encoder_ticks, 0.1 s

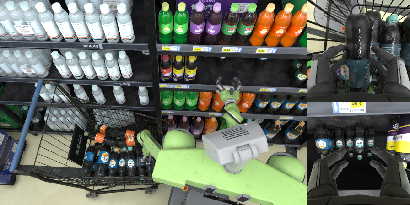R joints -36 -32 74 85 -11 -66 -49, 576 36 1190, 95 19 -25, -20 98 1, 59, tips 19 -37 147, 18 38 147, -18 38 146, -18 -37 147. L joints 54 -10 11 74 35 -114 -83, 204 381 656, -21 -22 -95, -40 91 -13, 65, tips 19 38 147, 18 -43 147, -18 -42 147, -18 35 147. Torso joints 755. Base. Camera -257 151 2432, 44 17 -88, 27 -96 -5
1642,1685,2893,3010,1928,1299,1496,59,19,-37,147,18,38,147,-18,38,146,-18,-37,147,2659,1934,2177,2890,2452,754,1101,65,19,38,147,18,-43,147,-18,-42,147,-18,35,147,755,0,0,2048

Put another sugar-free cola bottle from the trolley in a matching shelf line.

1643,1684,2893,3011,1929,1299,1496,59,19,-37,147,18,38,147,-18,38,146,-18,-37,147,2659,1927,2187,2898,2468,731,1111,63,19,37,147,18,-42,147,-18,-41,147,-18,33,146,755,0,0,2048
